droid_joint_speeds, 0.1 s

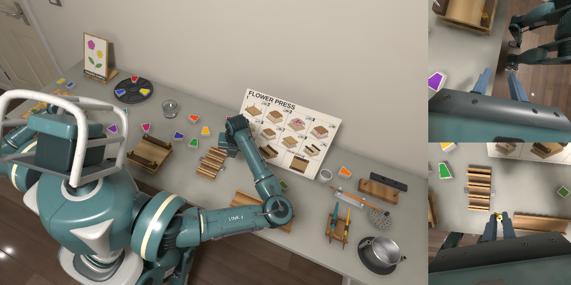R joints 82 57 -70 108 86 -97 31, 462 -256 185, 13 5 -99, 32 -95 0, 13. L joints -25 62 31 128 99 -96 -63, 281 319 110, -1 -49 -87, -100 0 1, 40. Torso joints 411. Base. Camera -148 -428 1046, 58 23 -78, 43 -90 4

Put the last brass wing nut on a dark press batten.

[-0.01, 0.02, 0.00, 0.01, 0.00, 0.01, -0.01, 1.00, 0.00, 0.01, 0.00, 0.02, 0.00, 0.00, 0.02, 0.64, 0.000, -0.052, 0.139, 0.00]
